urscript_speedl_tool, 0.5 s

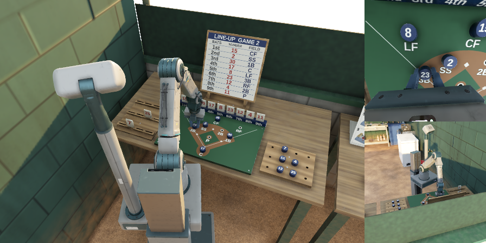R 12 1155 1101, 0 100 0, 96 0 -27, 30. Base. Camera 1990, -4 71 70, 100 5 0

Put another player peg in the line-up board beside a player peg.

speedl(in_tool([-0.001, -0.001, -0.003, 0.00, 0.00, 0.00]), a=5)
rq_move(122)
set_base([0.000, 0.000, 0.000])
